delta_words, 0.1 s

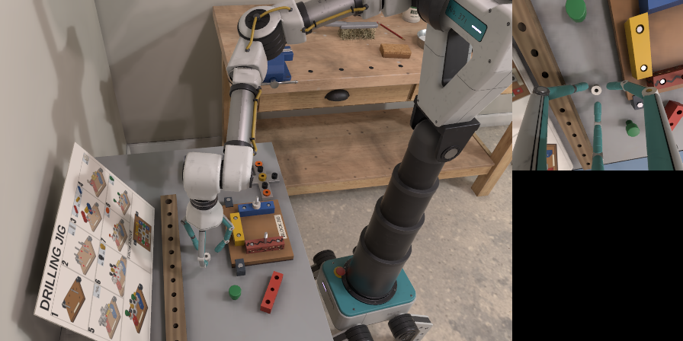R -76 916 599, 0 100 0, 82 0 -57, 41, tips 0 -28 199, 23 13 199, -23 14 199. Camera 944, 4 72 70, 100 -5 0

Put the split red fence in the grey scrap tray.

R right 30 up 44 away 4 cw 6 open 10t500495500i505503500m495502500
